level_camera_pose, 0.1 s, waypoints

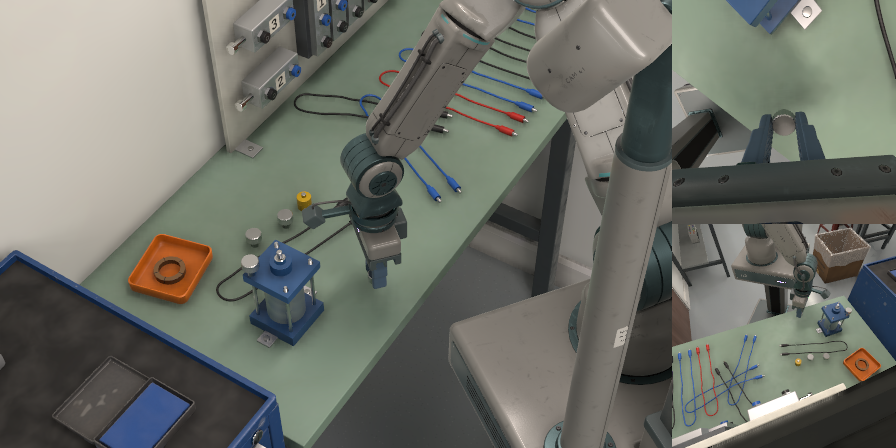R -2 1284 1072, 0 100 0, -26 0 96, 23. Base. Camera 1336, -4 74 67, 100 5 0
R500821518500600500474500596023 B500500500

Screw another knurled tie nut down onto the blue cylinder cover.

R497812517500600500420500560000
